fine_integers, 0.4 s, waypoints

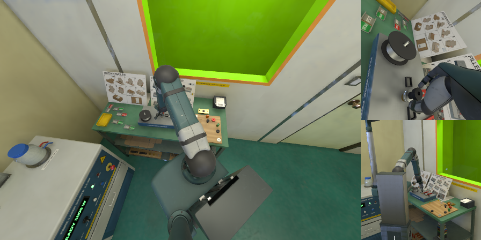R 616 -92 965, 2 -19 -98, 100 7 0, 22, tips 15 21 124, 15 73 125, 7 44 74. Base. Head -35 56. Camera -2 133 1797, 46 -32 -83, -57 -82 0
61554,-9236,96522,20424,21914,-1906,2189,1503,2121,12443,1506,7266,12511,658,4356,7420,0,0,0,-6090,9759

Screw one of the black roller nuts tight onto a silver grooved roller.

61552,-9217,96504,20550,21872,-1866,1469,1505,2643,12437,1505,6866,12511,656,4365,7441,-2,0,-4,-6088,9759
